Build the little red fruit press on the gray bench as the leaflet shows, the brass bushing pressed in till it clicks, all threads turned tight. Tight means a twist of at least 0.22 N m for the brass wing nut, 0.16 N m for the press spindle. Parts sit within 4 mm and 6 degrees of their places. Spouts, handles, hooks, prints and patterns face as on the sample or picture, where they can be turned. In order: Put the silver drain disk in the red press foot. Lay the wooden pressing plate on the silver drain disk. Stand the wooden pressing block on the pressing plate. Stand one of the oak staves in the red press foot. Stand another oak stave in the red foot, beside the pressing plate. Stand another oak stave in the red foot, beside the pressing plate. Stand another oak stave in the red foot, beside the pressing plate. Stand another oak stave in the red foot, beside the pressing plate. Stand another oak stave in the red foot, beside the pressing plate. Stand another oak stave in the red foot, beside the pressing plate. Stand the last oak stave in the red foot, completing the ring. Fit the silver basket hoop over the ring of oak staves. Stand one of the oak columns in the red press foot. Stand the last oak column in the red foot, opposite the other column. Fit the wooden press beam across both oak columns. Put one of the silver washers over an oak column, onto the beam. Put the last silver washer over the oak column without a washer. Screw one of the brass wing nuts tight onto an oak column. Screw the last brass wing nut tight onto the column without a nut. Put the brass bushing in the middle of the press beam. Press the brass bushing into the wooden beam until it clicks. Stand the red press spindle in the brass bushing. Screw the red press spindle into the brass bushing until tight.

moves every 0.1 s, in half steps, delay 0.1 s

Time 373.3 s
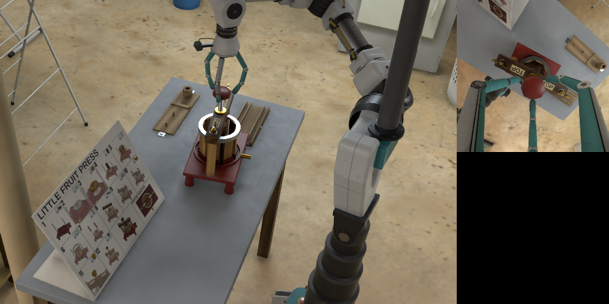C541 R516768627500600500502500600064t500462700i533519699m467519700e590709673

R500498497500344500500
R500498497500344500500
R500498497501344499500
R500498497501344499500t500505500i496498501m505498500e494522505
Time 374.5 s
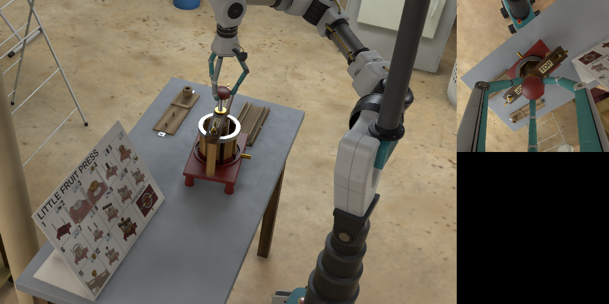C541 R516768627500600500401500489051t500469700i527516700m471516700e587716674

R500498497500550500500m524487492
R500498497500596500500e507486499
R500498497500634500500m523486493
R502500496500648500500
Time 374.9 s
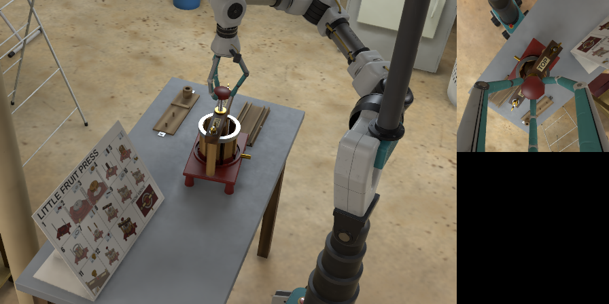C541 R516768627500600500409500541050t500470699i528515699m473517699e588715674

R502500496501654501500e513480499
R502500496501656501500i476488493m522485493
R502498496500656500500
R500500497499656501500e510478496
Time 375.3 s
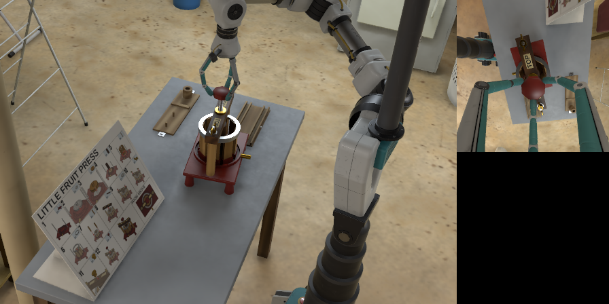C541 R515768627500600500464500593050t500470699i527516699m472517699e589711673

R501500499499656501500
R503498497500656500500
R503498497500656500500t500518496i475488492m522484493e513478496
R503500497500656500500
